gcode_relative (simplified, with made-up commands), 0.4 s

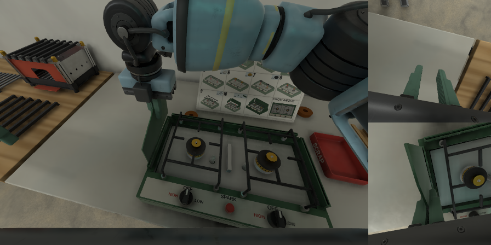R 459 76 1046, 2 -2 -100, -20 -98 1, 2. L 369 410 1057, 1 -1 -100, 21 98 0, 26. Base. Head 0 49. Camera 187 0 1320, 65 0 -76, 0 -100 0

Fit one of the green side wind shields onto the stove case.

T1 G91 G1 X-0.6 Y0.1 Z-4.0 A0.0 B0.0 C0.0 S0.3
